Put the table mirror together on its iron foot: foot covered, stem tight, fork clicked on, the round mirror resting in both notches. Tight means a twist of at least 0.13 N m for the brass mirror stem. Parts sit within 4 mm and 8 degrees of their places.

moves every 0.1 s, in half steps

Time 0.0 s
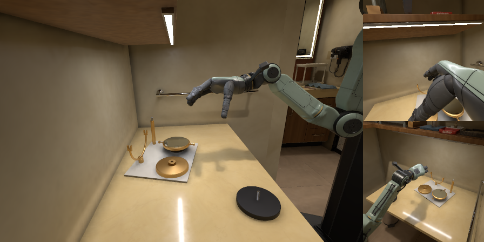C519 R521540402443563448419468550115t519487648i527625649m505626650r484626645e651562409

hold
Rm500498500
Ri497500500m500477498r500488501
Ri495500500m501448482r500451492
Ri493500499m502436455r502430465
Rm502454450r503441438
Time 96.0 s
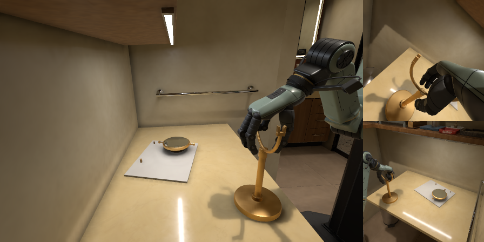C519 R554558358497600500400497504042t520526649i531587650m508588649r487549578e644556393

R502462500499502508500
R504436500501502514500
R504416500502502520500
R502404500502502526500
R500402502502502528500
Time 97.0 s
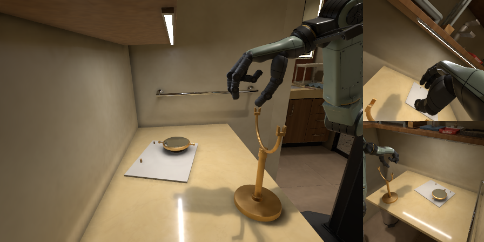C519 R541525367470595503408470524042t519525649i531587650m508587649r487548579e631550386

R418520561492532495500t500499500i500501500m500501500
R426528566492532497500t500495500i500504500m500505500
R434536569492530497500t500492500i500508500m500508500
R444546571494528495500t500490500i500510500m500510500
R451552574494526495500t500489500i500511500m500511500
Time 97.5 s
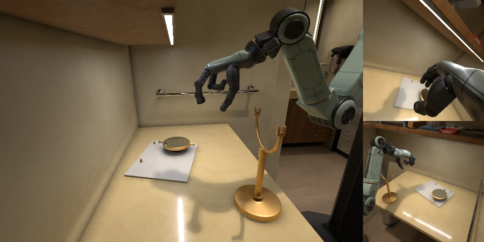C519 R521533385476597504417477551057t519518649i531594650m508595650r487548579e620545391

R457556577494524497500t500489500i500511500m500511500
R459558577494524497500t500488500i500511500m500511500
R461558577494524497500t500489500i500511500m500511500
R461560575494524497500t500489500i500511500m500511500
R461560575494522497500t500489500i500511500m500511500
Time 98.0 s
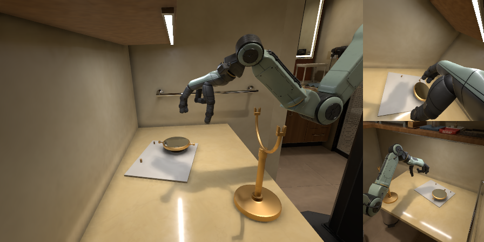C519 R510548406481598503430484570093t519501649i531612650m508612650r487548579e617544399

R461558577496522498500t500489499i500506501m500511500
R461558577494524497500t500490498i500506500m500510500
R461560577494524495500t500494499i500506499
R461560577494524495500
R461560575494524497500
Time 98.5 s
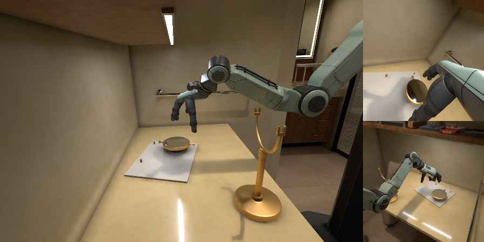C519 R500564427485599501447491584115t519487647i531624649m508626650r487548579e609539407

R464556571494522497500
R468550566496520498500
R475540552498516500500
R481530536498512500500
R490516519
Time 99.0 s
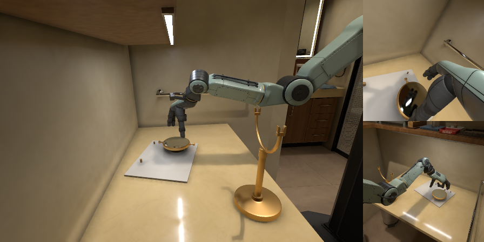C519 R492576442488599500460495592115t519487648i531625649m508626650r487548579e600530413

R497506506
hold
hold
hold
Rt500498499i500503499m500501500
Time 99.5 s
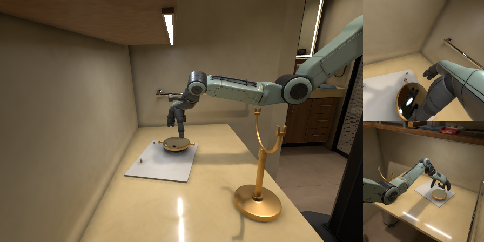C519 R491577443488599500462496592115t519487648i531625649m508626650r487548579e600530413

Rt501489495i499513494m500508496r499501509
Rt499479489i498522487m499514491r498517538
Rt500474483i497523483m498523483r496565554
Rt498481485i497517485m497522482r498597534
Rt500489488i498510488r500581507
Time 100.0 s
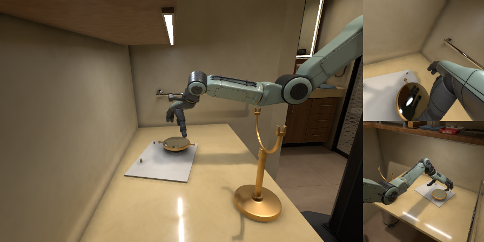C519 R491577443488599500462496592115t519459630i527652631m506651631r483626635e600530413

Rm499507493r501547487
Ri500502497r500518491
Rt501500500i500500501m500499501r500506498
R498512500t500505503i500496505m500495505r500497505
R496530500t500507507i500492507m500492508r500491509
